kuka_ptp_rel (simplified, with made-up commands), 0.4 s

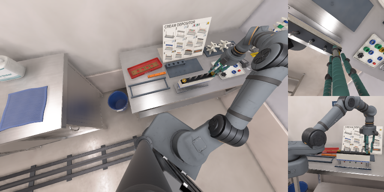R joints 27 -39 46 70 -21 76 -135, 647 24 145, 0 0 -100, 81 59 0, 36. Torso joints 737. Base. Camera -14 202 765, 29 21 -93, 59 -81 0

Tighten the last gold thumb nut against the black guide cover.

PTP_REL {A1 1.16, A2 -1.49, A3 0.83, A4 -1.35, A5 -0.28, A6 0.74, A7 18.81}
GRIP(15.8)
